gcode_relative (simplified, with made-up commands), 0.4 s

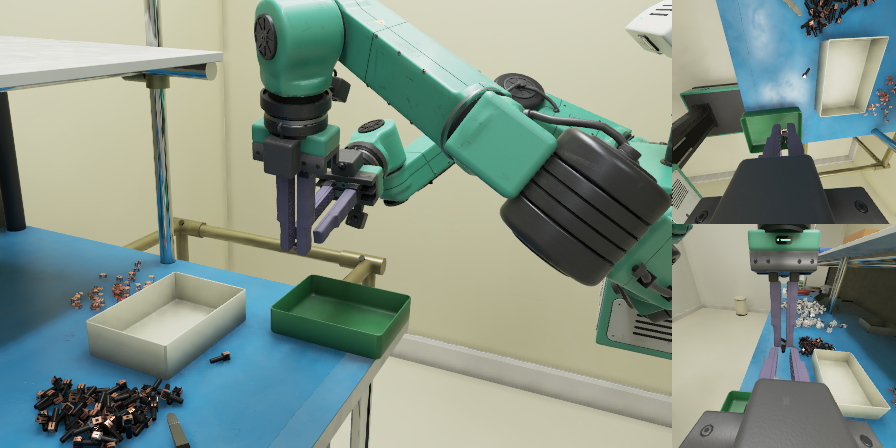R 454 255 144, 0 97 -26, 100 0 0, 16. L 452 297 146, 8 -19 -98, 100 2 8, 8. Camera 157 877 398, 37 -87 -33, -91 -40 3

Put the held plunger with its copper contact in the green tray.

T1 G91 G1 X0.8 Y-69.7 Z34.5
T2 G91 G1 X-9.5 Y-48.0 Z-31.2 A7.7 B2.5 C0.1 S5.7
